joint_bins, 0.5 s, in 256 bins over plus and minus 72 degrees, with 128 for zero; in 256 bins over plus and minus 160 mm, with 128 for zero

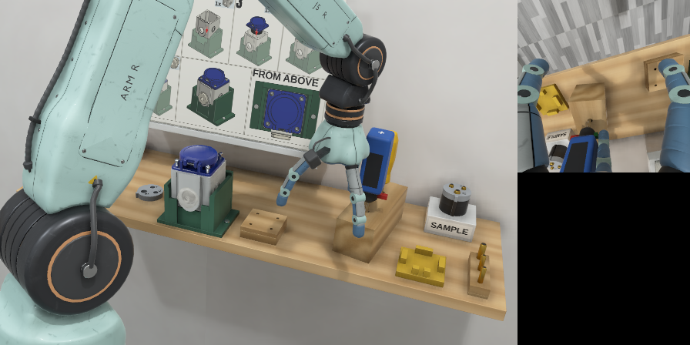R joints 33 12 109 7 51 -81, 357 -230 115, 0 1 -100, 72 69 0, 142, tips 0 -82 147, 71 41 147, -71 41 147. Torso joints 205. Base. Camera -474 -350 591, 85 26 -46, 32 -95 6

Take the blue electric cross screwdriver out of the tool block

129 121 107 126 156 129 255 128 130 128 126 127 128 130 127 128 128 128 128 128
